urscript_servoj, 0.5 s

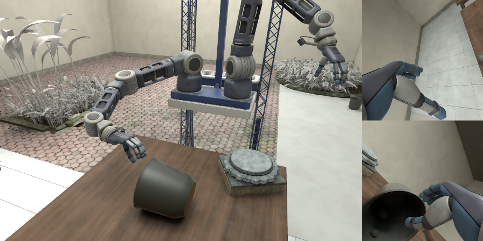R joints 43 99 81 59 -10 59 -100, 829 -97 169, 17 64 -75, 14 74 66, 50, tips 12 8 105, 17 70 106, 3 71 105, -11 71 102. L joints 40 -2 -32 125 39 31 -63, 388 486 401, 0 0 -100, -79 -61 0, 81, tips 13 10 103, 18 -89 104, 3 -89 105, -11 -90 102. Torso joints 577. Camera 1403 287 639, -84 -33 -44, -37 93 1
servoj([0.7564, 1.7214, 1.4143, 1.0331, -0.1679, 1.0259, -1.7373]) # right
rq_move(97) # right
set_thumb([0.012, 0.008, 0.105]) # right
set_index([0.017, 0.070, 0.106]) # right
set_middle([0.003, 0.071, 0.105]) # right
set_ring([-0.011, 0.071, 0.102]) # right
servoj([0.6914, -0.0425, -0.5560, 2.1868, 0.6751, 0.5370, -1.1023]) # left
rq_move(0) # left
set_thumb([0.013, 0.010, 0.103]) # left
set_index([0.018, -0.089, 0.104]) # left
set_middle([0.003, -0.089, 0.105]) # left
set_ring([-0.011, -0.090, 0.102]) # left
set_torso([0.577])

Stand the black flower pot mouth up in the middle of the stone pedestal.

servoj([0.7357, 1.7388, 1.4680, 1.0415, -0.1205, 1.0224, -1.7489]) # right
set_thumb([0.012, 0.007, 0.105]) # right
set_index([0.017, 0.071, 0.106]) # right
set_ring([-0.011, 0.071, 0.103]) # right
servoj([0.6919, -0.0422, -0.5566, 2.1865, 0.6759, 0.5374, -1.1034]) # left
